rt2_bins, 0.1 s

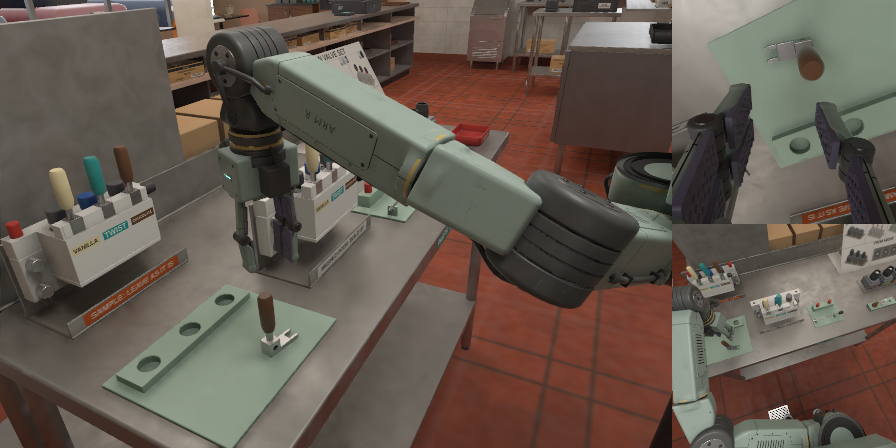R 643 338 149, 3 -1 -100, 28 96 0, 44. Base. Camera 236 731 481, 53 -71 -47, -81 -58 -3

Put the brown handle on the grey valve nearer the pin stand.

0 125 133 124 128 129 138 162 128 128 128
